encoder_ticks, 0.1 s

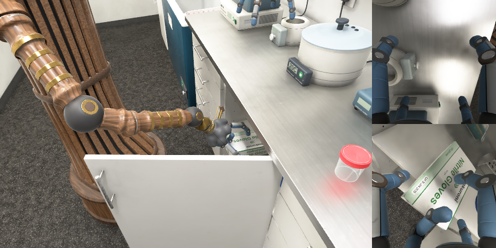R joints 16 47 -106 71 18 -30 137, 682 183 581, 45 49 -74, 73 -68 0, 168, tips 0 -83 179, 72 0 179, 0 105 179, 24 -1 118. L joints -26 90 83 101 -91 -97 15, 652 469 1071, 0 0 -100, 0 -100 0, 195, tips 0 110 179, 110 0 179, 0 -110 179, -110 0 179. Torso joints 326. Camera 994 -586 1422, -46 60 -65, 83 55 -8
2225,2583,841,2853,2253,1710,3602,168,0,-83,179,72,0,179,0,105,179,24,-1,118,1755,3067,2991,3196,1015,944,2217,195,0,110,179,110,0,179,0,-110,179,-110,0,179,326

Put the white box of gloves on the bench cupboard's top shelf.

2270,2523,865,2855,2131,1754,3627,168,0,-83,179,72,0,179,0,105,179,24,-1,118,1756,3068,2991,3195,1015,944,2217,195,0,110,179,110,0,179,0,-110,179,-110,0,179,325
